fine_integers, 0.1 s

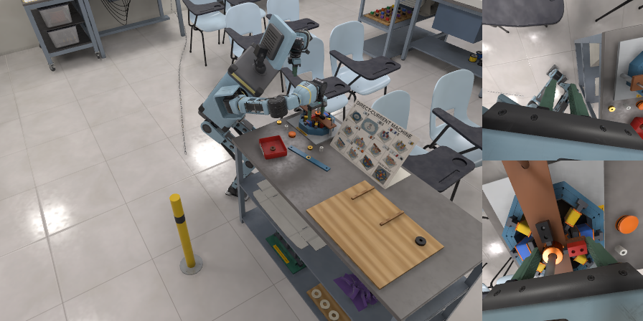R 543 -59 90, 0 0 -100, -56 -83 0, 85. L 309 218 184, 1 0 -100, 53 -85 1, 25. Base. Camera 956 -1867 1395, -34 66 -67, 91 42 -4
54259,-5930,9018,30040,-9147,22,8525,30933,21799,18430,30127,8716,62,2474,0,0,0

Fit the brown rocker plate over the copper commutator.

54260,-5929,8818,30044,-9148,23,9925,30945,21800,18428,30128,8717,58,2474,0,5,2
